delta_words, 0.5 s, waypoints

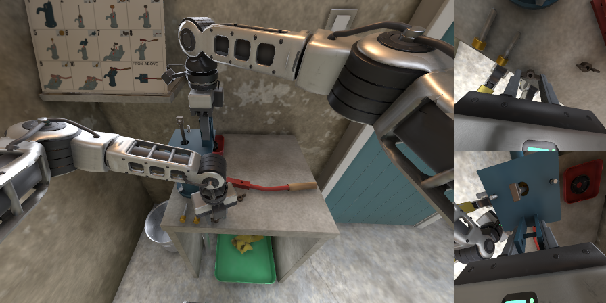R -55 248 370, -1 100 0, 4 0 100, 38. L -33 469 233, 0 100 0, 93 0 37, 37. Base. Head 3 41. Camera 492, 0 66 75, 100 0 0

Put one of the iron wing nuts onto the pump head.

R left 1 down 1 tipaway 0 open 21 L right 0 tipaway 0 close 36 E500499
